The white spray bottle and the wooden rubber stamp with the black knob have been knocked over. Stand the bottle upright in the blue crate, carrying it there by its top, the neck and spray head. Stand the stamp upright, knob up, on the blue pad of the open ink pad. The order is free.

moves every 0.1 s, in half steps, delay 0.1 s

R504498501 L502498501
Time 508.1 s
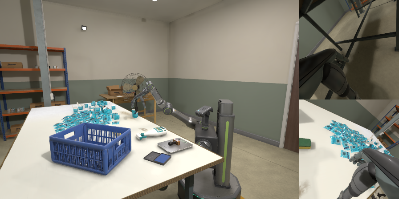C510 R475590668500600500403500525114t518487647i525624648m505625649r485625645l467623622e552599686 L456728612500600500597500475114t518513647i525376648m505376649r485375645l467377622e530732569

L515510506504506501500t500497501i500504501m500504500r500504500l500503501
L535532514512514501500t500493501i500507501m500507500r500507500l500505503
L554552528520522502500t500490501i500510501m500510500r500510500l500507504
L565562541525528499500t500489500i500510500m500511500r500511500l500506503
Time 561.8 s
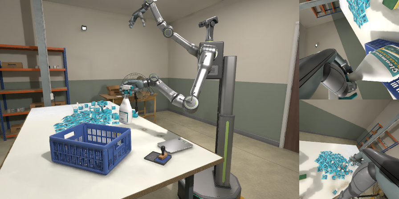C510 R474395668500600500403500525114t518487647i525624648m505625649r485625645l467623622e552404686 L457540537448535422583499444016t519474648i525439649m503443649r485423644l468422630e571555526

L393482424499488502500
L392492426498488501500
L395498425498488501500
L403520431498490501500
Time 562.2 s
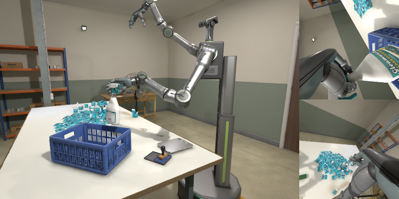C510 R474395668500600500403500525114t518487647i525624648m505625649r485625645l467623622e551404687 L438537523454535418587499451016t518474648i525439649m503443649r485423644l468421630e557544522

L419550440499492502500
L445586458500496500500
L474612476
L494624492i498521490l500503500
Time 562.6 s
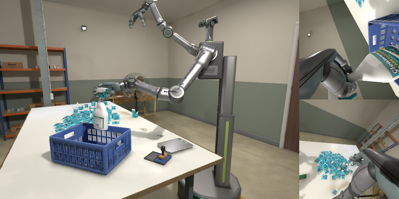C510 R474395668500600500403500525114t518487647i525624648m505625649r485625645l467623622e551404687 L422545511460535415590499457016t518474648i525439649m503443649r485423644l468421630e548539525

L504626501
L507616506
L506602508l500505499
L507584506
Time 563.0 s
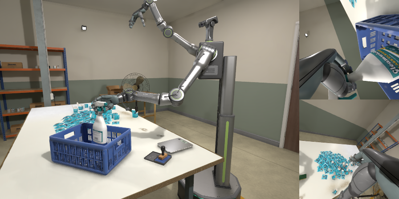C510 R474395668500600500403500525114t518487647i525624648m505625649r485625645l467623622e551404687 L421567510460534415590499457016t518474648i525439649m503443649r485422644l467421630e550545531

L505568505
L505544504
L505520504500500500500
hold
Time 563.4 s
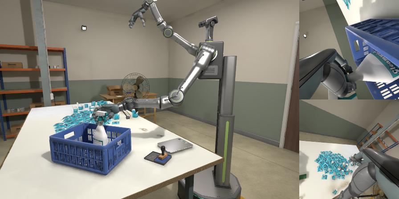C510 R474395668500600500403500525114t518487647i525624648m505625649r485625645l467623622e551404687 L421581510459534415590499456016t518474648i525439649m503443649r485423644l467422630e550547536

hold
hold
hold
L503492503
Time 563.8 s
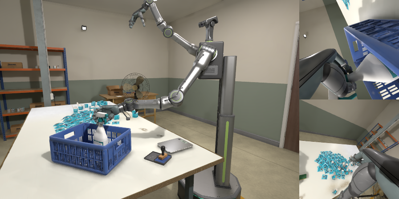C510 R474395668500600500403500525114t518487647i525624648m505625649r485625645l467623622e551404687 L421582510459534415590499456016t518474648i525439649m503443649r485423644l467422630e550547537

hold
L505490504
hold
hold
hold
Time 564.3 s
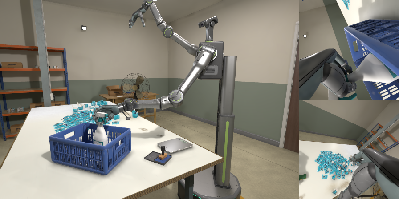C510 R474395668500600500403500525114t518487647i525624648m505625649r485625645l467623622e551404687 L421582510459534415590499456016t518474648i525439649m503443649r485423644l467422630e550547536

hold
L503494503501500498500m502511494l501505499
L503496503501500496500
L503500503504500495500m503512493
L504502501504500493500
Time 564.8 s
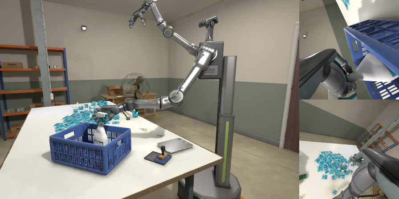C510 R474395668500600500403500525114t518487647i525624648m505625649r485625645l467623622e551404687 L421582510459535415590499456015t518474648i525439649m503443648r485423644l466423630e550547537

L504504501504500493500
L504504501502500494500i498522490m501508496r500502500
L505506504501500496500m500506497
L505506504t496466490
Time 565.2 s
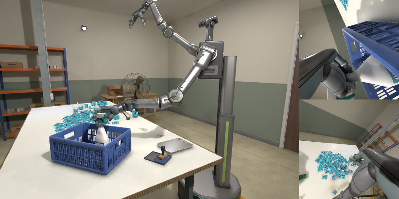C510 R474395668500600500403500525114t518487647i525624648m505625649r485625645l467623622e551404687 L421584510461538416590496456014t515473647i525439649m506443649r485425643l466423630e549546536

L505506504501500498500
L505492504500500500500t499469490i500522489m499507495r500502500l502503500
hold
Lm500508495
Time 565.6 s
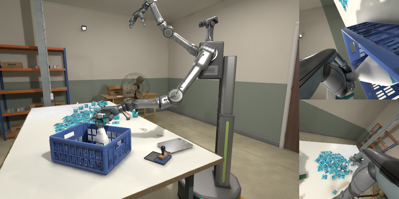C510 R474395668500600500403500525114t518487647i525624648m505625649r485625645l467623622e551404687 L421585510461538416590496456012t514470647i523439649m506442649r485425644l466424629e549546537

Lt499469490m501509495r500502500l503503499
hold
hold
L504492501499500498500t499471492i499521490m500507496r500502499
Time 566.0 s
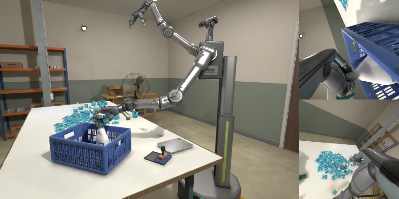C510 R474395668500600500403500525114t518487647i525624648m505625649r485625645l467623622e551404686 L421585510461538416590496456011t515470647i524439649m506443648r485426644l466424629e549546537

L502494501t499485497i499510496m500504498r500501500l501501500
L499494502t499500500i501500500m500500499r500499500l500499500
L499494504500500500500t500501500i501500500m500499500
Li501500500r500498500l500499500
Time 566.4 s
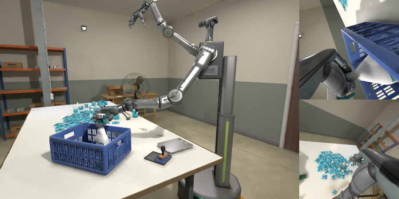C510 R474395668500600500403500525114t518487647i525624648m505625649r485625645l467623622e551404687 L421585510461538416590495456013t515471647i524438649m506442649r485427644l465425629e549546537

L500494506i500500499m500499500l500499500
Lt499500500i500499500m500498500r500498500l500498500
L498494506t499504500i500493500m500493500r500495500l501494500
L499494504t501507500i500486499m500490499r500491500l501491501
